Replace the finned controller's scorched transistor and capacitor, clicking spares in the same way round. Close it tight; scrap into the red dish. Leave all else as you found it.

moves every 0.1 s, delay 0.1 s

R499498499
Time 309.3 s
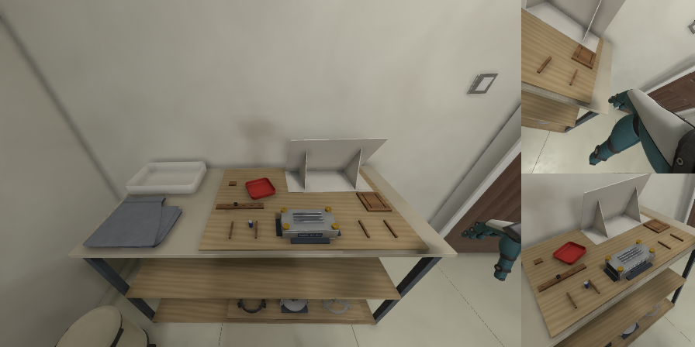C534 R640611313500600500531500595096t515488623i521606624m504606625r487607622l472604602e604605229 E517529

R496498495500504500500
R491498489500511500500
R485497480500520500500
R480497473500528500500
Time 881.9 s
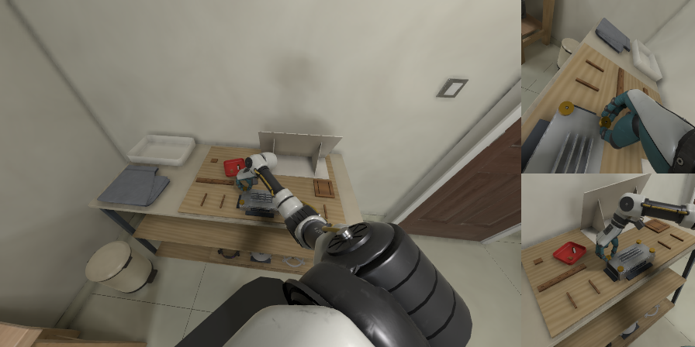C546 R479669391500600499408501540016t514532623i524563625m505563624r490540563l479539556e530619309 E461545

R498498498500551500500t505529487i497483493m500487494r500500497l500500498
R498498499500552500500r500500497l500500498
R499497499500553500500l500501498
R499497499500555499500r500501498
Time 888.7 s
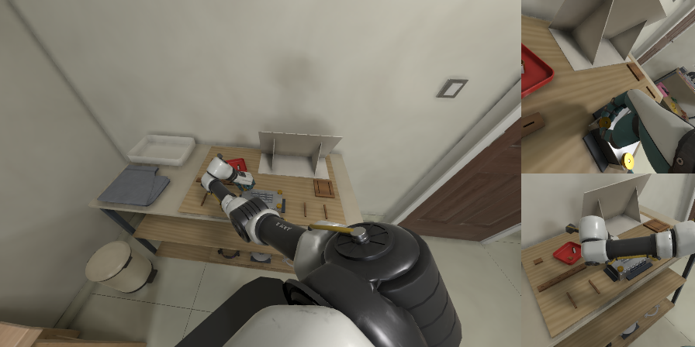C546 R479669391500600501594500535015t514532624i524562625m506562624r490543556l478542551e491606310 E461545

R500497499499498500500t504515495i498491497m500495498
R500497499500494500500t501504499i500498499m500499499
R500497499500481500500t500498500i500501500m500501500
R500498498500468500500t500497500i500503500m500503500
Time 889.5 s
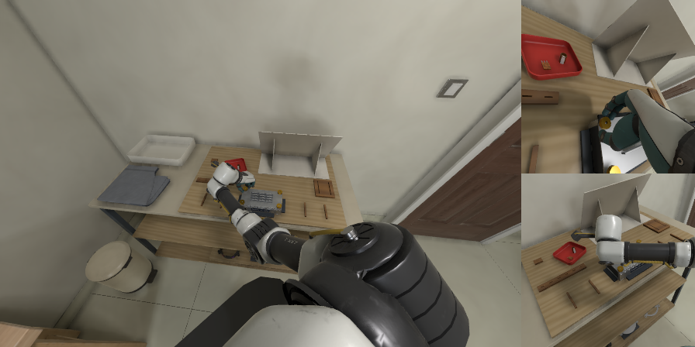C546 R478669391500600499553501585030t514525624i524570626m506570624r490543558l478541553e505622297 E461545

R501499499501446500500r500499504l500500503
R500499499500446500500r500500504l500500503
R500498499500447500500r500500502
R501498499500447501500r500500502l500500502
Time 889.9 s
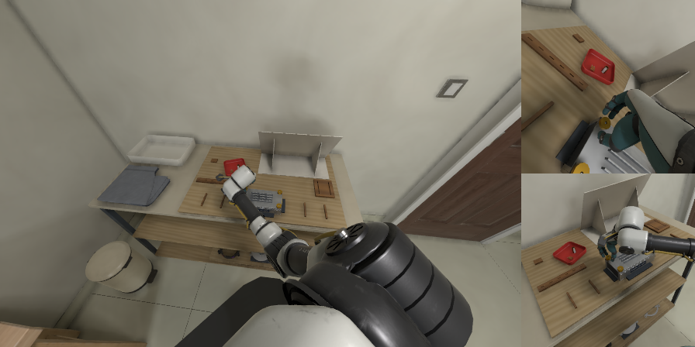C546 R479669391501600500492500600031t515524624i524570626m506570625r490541563l478540557e517627295 E461545

R501498499500447501500
R500499499499448501500r500499501l501500501
R500499499499448500500r500499501
R500498500499449500500l501499501
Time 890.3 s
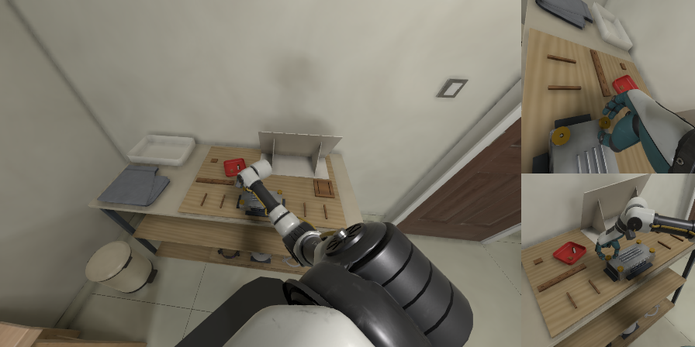C546 R479669391501600501428500569031t515524624i524570626m506570625r490541565l478540559e529624302 E461545

R500498499499451501500r500500501
R499498499499456501500
R500498499499460501500
R500497499499467500500
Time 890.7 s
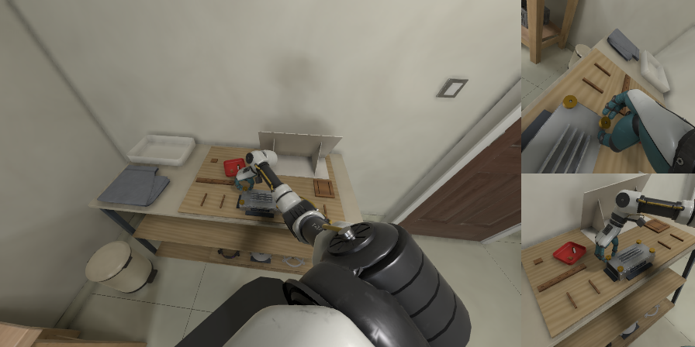C546 R479669391501600501400500510031t515524624i524570626m506570625r490540566l479539560e527614316 E461545

R500497498499481500500
R499497497499493500500
hold
hold
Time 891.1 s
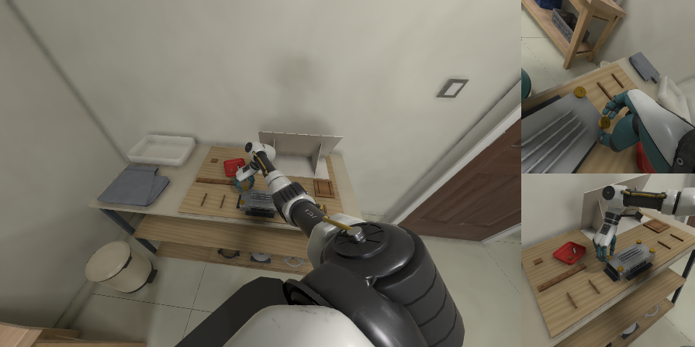C546 R479669391500600500402500479031t515524624i524570626m506570625r490540566l479539560e520605323 E461545

hold
hold
R500499498500501500500t500508501i500494500m500495500
R501499498501502500500t500509501
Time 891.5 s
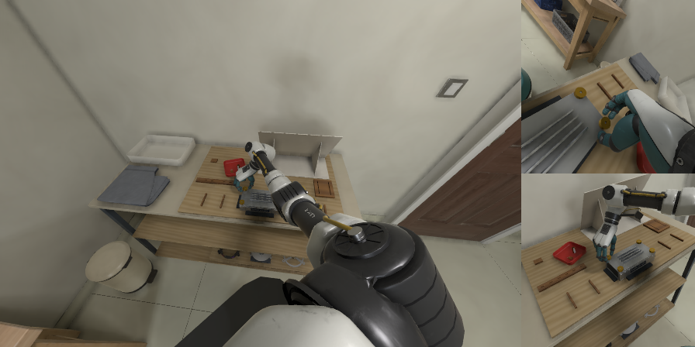C546 R479669391500600500402500479031t515524624i524570626m506570625r490540566l479539560e520605324 E461545

R501498498501504500500t500504500i500494500m500495500
R500498498500505500500i500495500m500495500
R500498498500507500500t501510497i499495499m500496499r500500499l500500499
R500498498500512500500t503524492i498491497m500491496r500500497l500500497
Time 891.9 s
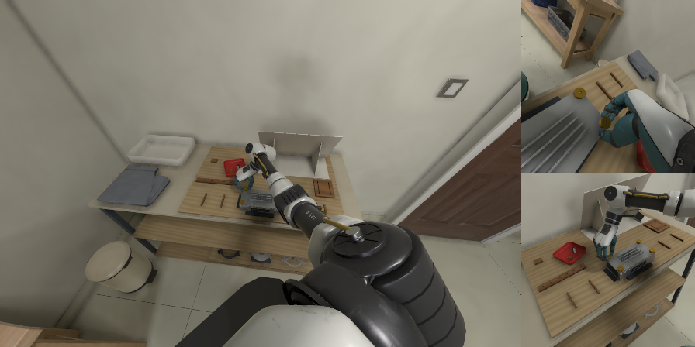C546 R479669391500600500401500484020t515529625i524564626m506564626r490540566l479539560e521607322 E461545

R501499498500526499500t504535485i497486494m500486493
R500498498500540500500t504532486r500500497l501500497
R500498498501548500500t504530487i498485494m499485493r500500497l501501497
R499498498501550500500t504529488i498485495r500500497
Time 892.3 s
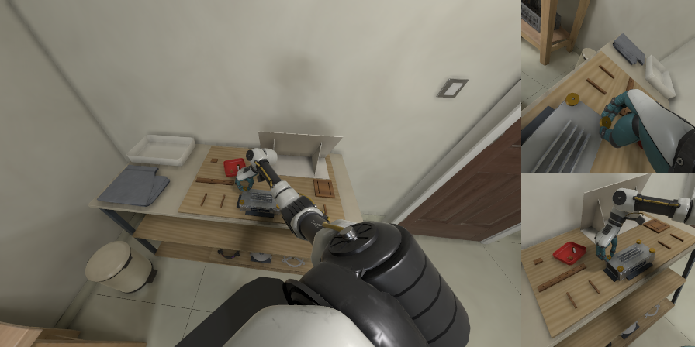C546 R479670390501600499401501517015t515533624i523563625m507564625r490540563l479539557e528615314 E461545

R499498499501551500500t504527489i498486495m499485493r500500497l500500498
R499498499501552501500t504525490i497488496m500487494r500500497l500500498
R499498499501552500500t504523491i497489496m500488495l500500498
R499498499500553500500t504522492m500490495r500501498l500501498
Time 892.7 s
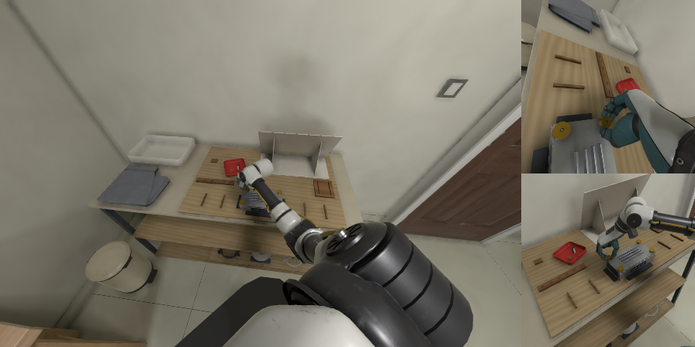C546 R479670391500600500435500576015t514533624i525562625m506563625r491540559l479540554e528625301 E461545

R499498499500553499500t504520493i498490497m500490496
R499498499500556499500r499501499l500501499
R499498499500558499500r499501499l500501499
R499498500500559499500t503520493
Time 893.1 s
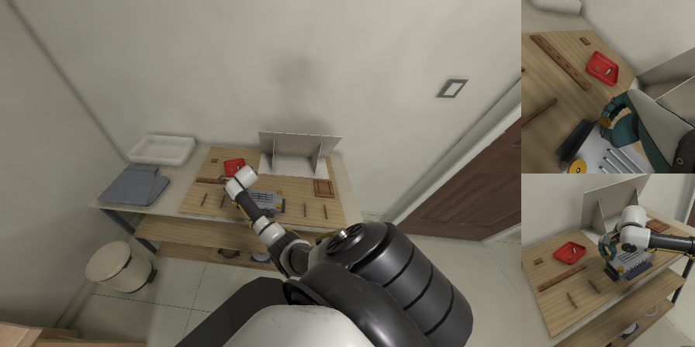C546 R479670390499600500503500600015t515533624i524563625m506563625r490541557l479541552e515627294 E461545

R499498500500559499500r500501499
R500497500500554499500
R500497499500546499500
R500498499499540499500
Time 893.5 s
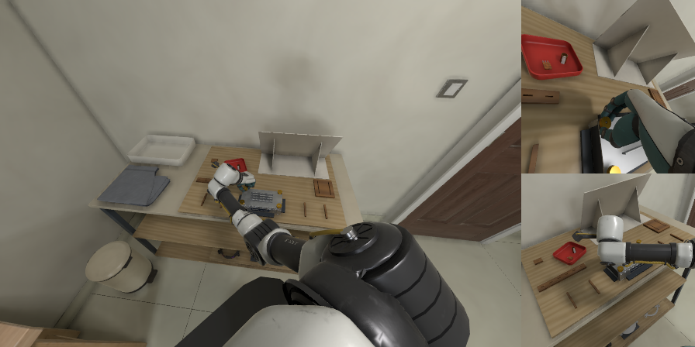C546 R479670391499600500573500569015t514532624i524562625m506563625r490542556l478541551e499617302 E461545

R501497499499529499500
R501497499
Rt506520493r500501499
hold
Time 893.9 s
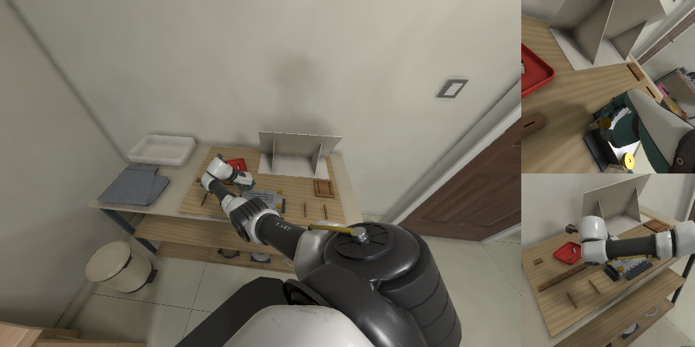C546 R479670391500600501593500535015t513532624i524562625m506563625r490542556l478541551e491606310 E461545

hold
R501497499500498500500t503513496i498494498m500494497
R501497499500494500500t500503499i500499499m500499499
R501498499500481500500t499499500i500502500m500502500
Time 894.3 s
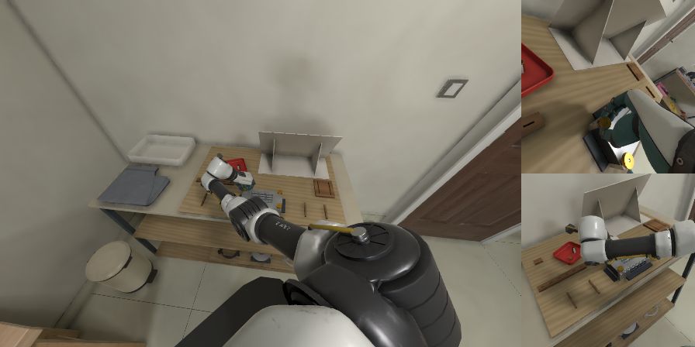C546 R479669391500600500593500536016t514532624i524562625m506563625r490543556l478541551e491606310 E461545

R500498498500468500500t499497500i500504500m500504500
R501498497500458500500t500494499i500507500m500506500r500499501l500500501
R501498497500453500500t501494499r500498504l500499503
R501499498500448500500t501496500m500502500r500499503
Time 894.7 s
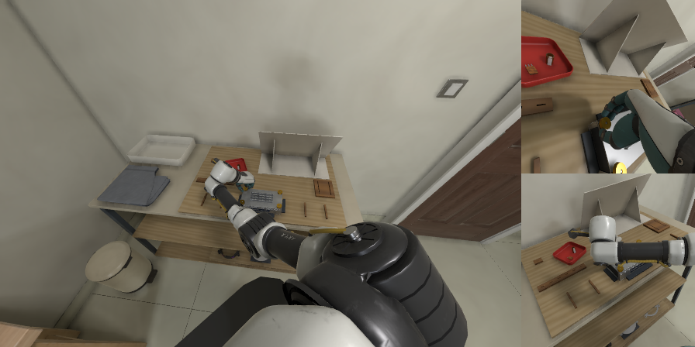C546 R479669391500600500573500568024t513528624i524566625m506568625r490542556l478541551e499617302 E461545

R500499498500447500500r500499506l501498505
R500499499501447500500r500499505l500500503
R499498499501447500500i499500500r500500503l500500503
R500498499500446500500r500500502l500500502
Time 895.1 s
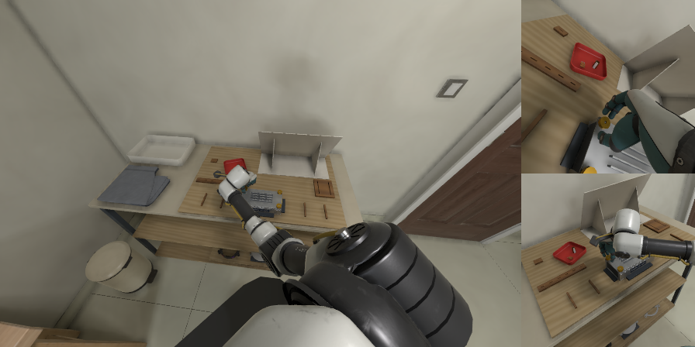C546 R479669391501600500511500599031t514523624i524570625m506570625r490540562l478540556e513626295 E461545

R500498498500446501500r500500502
R500499499499447501500t501500500l500500501
R500499499499448501500r500500502l500500501
R499498500499448501500
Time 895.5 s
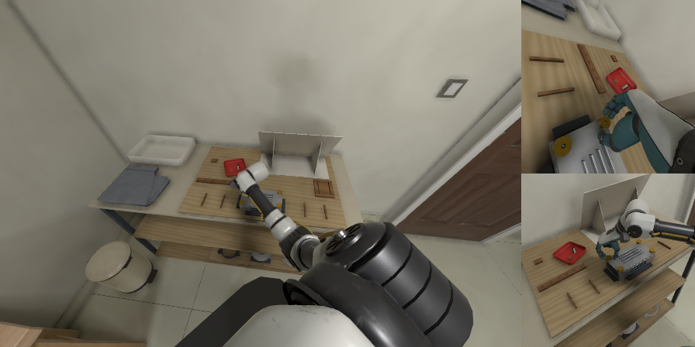C546 R479669391501600500441500581031t515523624i523570625m506570625r490540565l478540558e527625299 E461545

R499498499499449501500
R499498499499451501500
R500498499499456501500l501499501
R500498499499460500500
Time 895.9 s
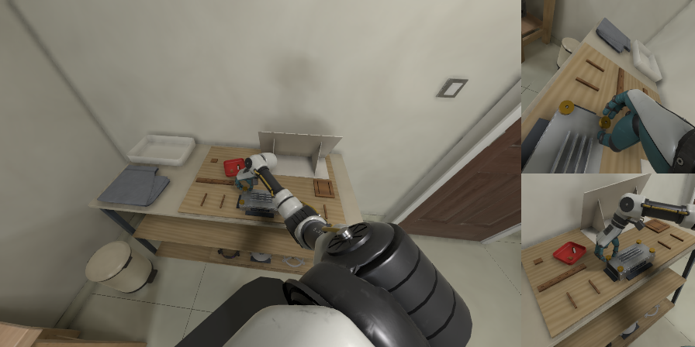C546 R479670391501600501401501516031t515523624i523570625m506570625r490540566l478540559e527614316 E461545

R499497498499468500500
R498496498499481501500
hold
R501498498500499500500
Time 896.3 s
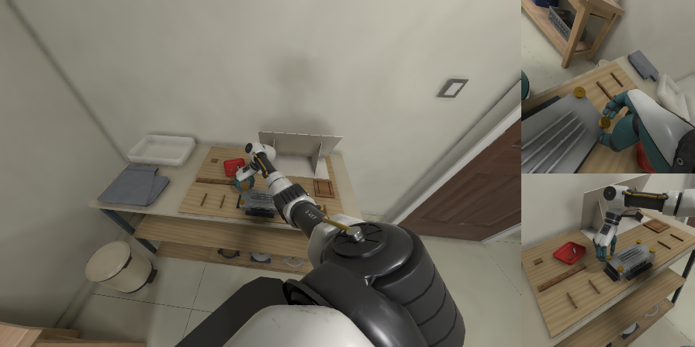C546 R479669391500600500402500480031t515523624i523570625m506570625r490540566l479539560e520605323 E461545

hold
hold
hold
R499498498500501500500t500509500i500492500m500496500
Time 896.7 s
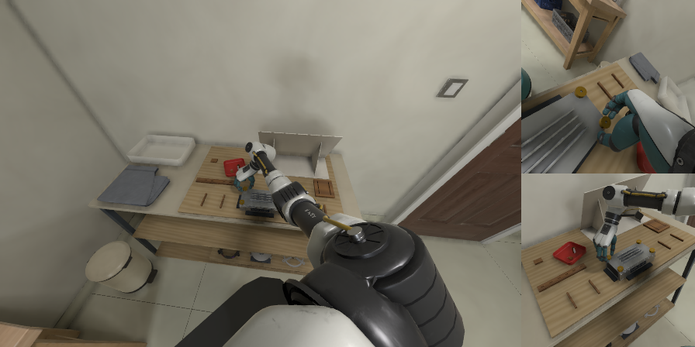C546 R479669391500600500402500479031t515523624i523570625m506570625r490540566l479539560e520605324 E461545

R499498497500502500500i500491500
R500498497500503500500t500504500i500496500m500496500
R500498498500505500500t500499500i500502500m500496500
R500498498500507500500m500496501
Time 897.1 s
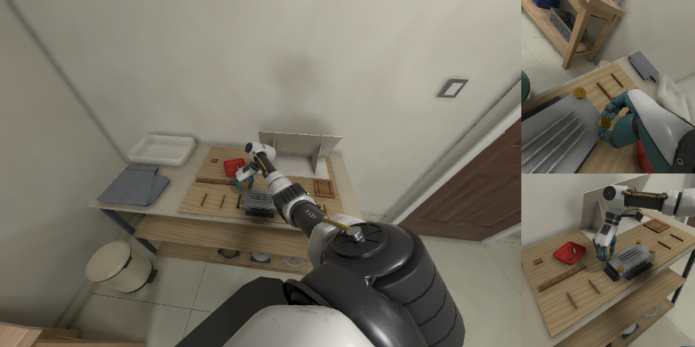C546 R479669391500600500402500482021t515529624i524564625m506566625r490540566l479539560e521606323 E461545

R500498498501512500500i500499500m500499500
R501498498501526499500t501512497i499493499m500496498r500500498l500501499
R500498498500540500500t502522493i499489497m500492496r500500497l500500497
R500498497500547501500t503529489i498486495m499488494l501500497
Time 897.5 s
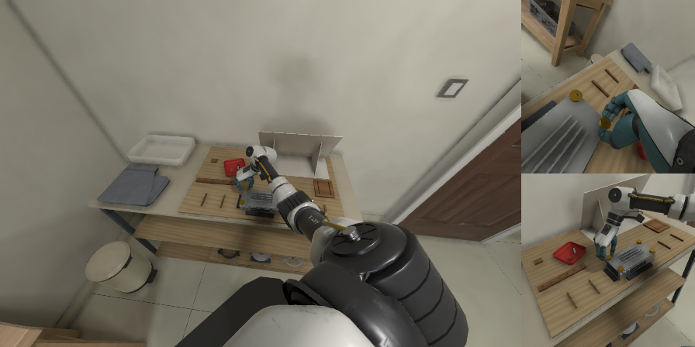C546 R479669391501600500400501501019t515530624i524564625m506563625r490540566l479539559e526612317 E461545

R499498497500550501500t505530487i498484494m499486493r500500497l501500497
R498498498501551500500t506530487i497483494m499485493r500500497
R498498498501552500500r500500497l500500498
R498497498501552500500r500500497l500500498
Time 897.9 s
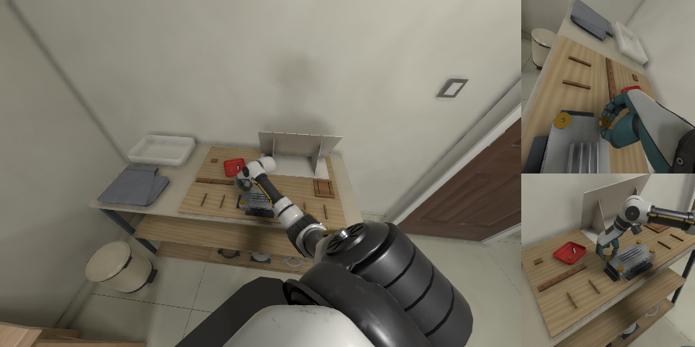C546 R479670390500600499422500563015t513533623i524563625m506562624r490540562l479539556e530623304 E461545

R498498498500553500500t506528488i498484494m500487494l500500498
R499498499500554499500t505525489i498485494m500488494r500501497l500501498
R498498499500556499500t505524490i498485495m500489495l500501498
R498498499500557499500i497486495
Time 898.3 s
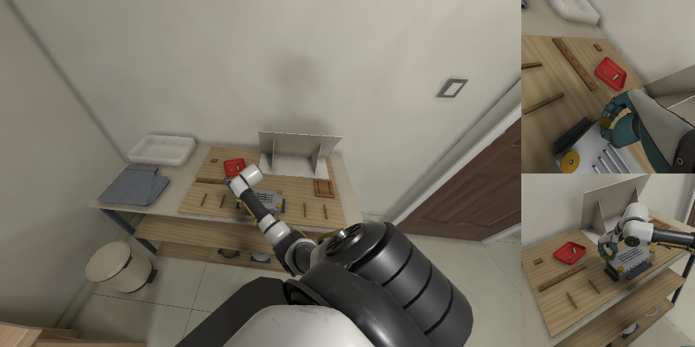C546 R479670390499600499484501599015t514533624i524563625m505562624r491540559l479540553e519627295 E461545

R498498499500559499500r499501499l500501499
R499498499500559499500r499501499l500501499
R499497500500553498500
R499497500500545498500
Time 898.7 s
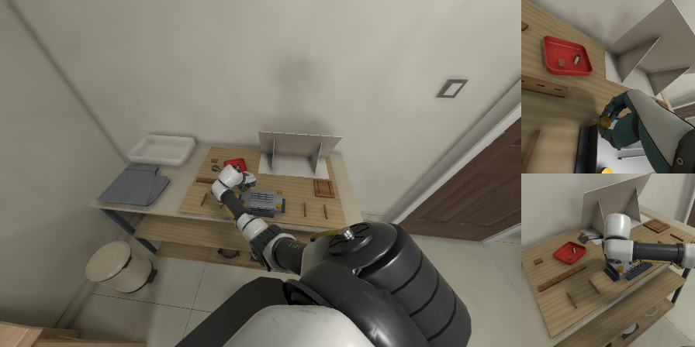C546 R479670391499600500559501581015t514533623i524564625m505562624r490542557l478541552e503621299 E461545

R499497500500539499500t505525490i498485495r500501499
R500497499500528500500
R500497499499514500500
R500497499499504499500
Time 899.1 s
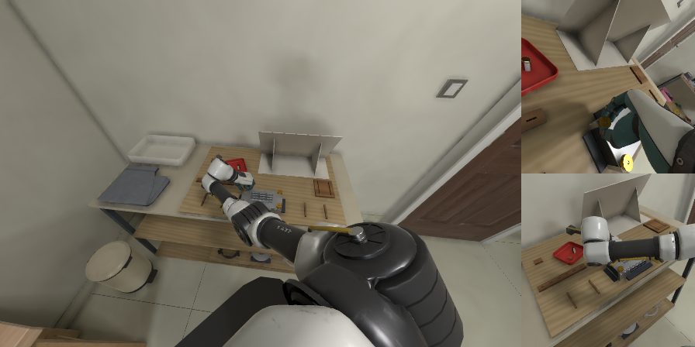C546 R478670391500600501592500538015t514533623i524563625m505562624r490542556l478541551e492608310 E461545

hold
hold
R501497499500498500500t503517495i498490497m500493498
R501497499500493500500t501504499i500498499m500498499
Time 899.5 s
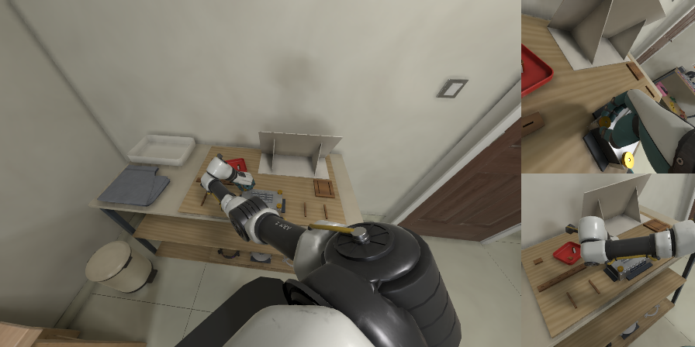C546 R478670391500600500594500535015t514533624i524563625m505562624r490542556l478541551e491606311 E461545

R500497499500481500500t500499500i500501500m500501500
R500498499500468500500t500497500i500504500m500504500
R500498498500459500500t500494500i500506500m500506500r500500501l500500501
R501499498500453500500t500493500m501507500r500500503l500500503
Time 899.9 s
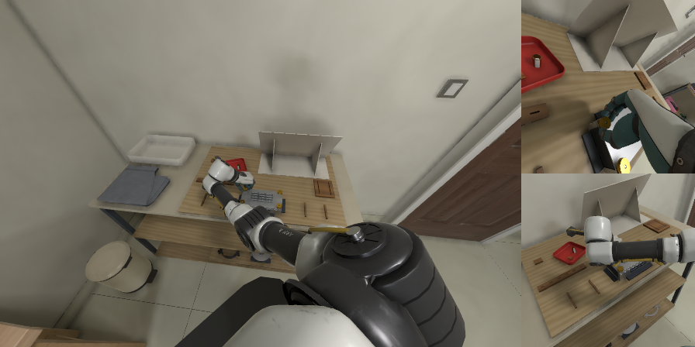C546 R478669391500600500583500556020t515530624i524566625m505564625r490542556l478541551e496613305 E461545

R501499498500449500500t500495500i500502500m501504500r500499503l500499503
R501499498500446500500t500498500r500498507l501498505
R500498498501446500500l500499503
R500498498501446500500m500500501r500500504l500500503
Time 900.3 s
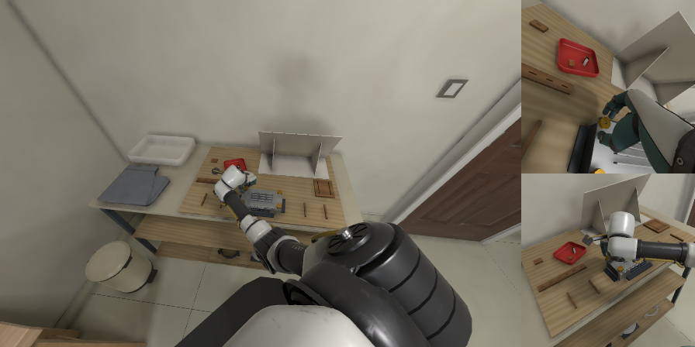C546 R479669391500600499528501596031t515524624i524570625m506570625r490541560l478540555e509625296 E461545

R500498499500447500500r500500502l500500502
R500499499499446501500r500500502
R500499499499447501500
R500499499499448501500l501500501
